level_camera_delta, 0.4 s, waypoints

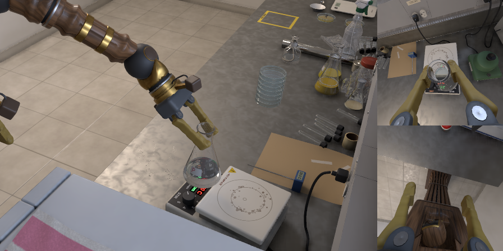R -338 483 525, 0 100 0, -43 0 -90, 100. L 60 556 689, 67 69 -28, -38 -1 -93, 33. Camera 1716, 2 61 79, 100 -4 0

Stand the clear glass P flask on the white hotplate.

R500500500 L597507476501478500467
